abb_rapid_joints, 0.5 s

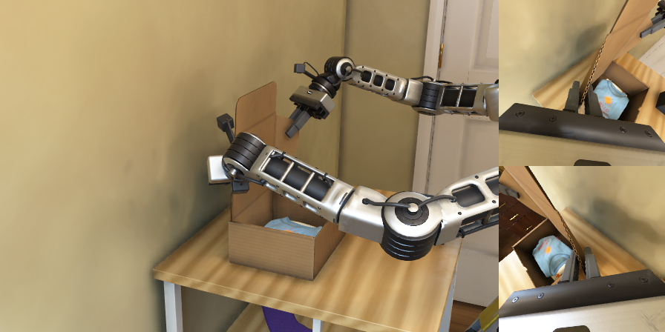R joints 71 50 -54 91 -94 63 -11, 589 -188 231, 52 53 -67, 71 -70 0, 13. L joints 71 31 -50 59 103 -67 -50, 646 128 217, 34 -78 -53, -91 -41 1, 11. Torso joints 358. Base. Camera 337 1217 652, 23 -91 -34, -97 -24 0
T_ROB_R: MoveAbsJ [70.7,49.7,-54.4,91.0,-94.1,63.1,-10.7], vmax, fine, tool0;
T_ROB_R: g_MoveTo 12.7;
T_ROB_L: MoveAbsJ [71.2,30.6,-49.7,59.0,102.8,-66.5,-50.4], vmax, fine, tool0;
T_ROB_L: g_MoveTo 11.1;
Set_torso [358.0];
Set_base [0.0,0.0,0.0];

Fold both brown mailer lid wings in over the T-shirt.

T_ROB_R: MoveAbsJ [70.6,50.0,-54.5,91.1,-94.5,63.1,-10.5], vmax, fine, tool0;
T_ROB_R: g_MoveTo 8.8;
T_ROB_L: MoveAbsJ [71.1,30.9,-49.6,59.3,102.6,-66.1,-50.2], vmax, fine, tool0;
T_ROB_L: g_MoveTo 8.2;
Set_base [0.1,0.0,0.0];
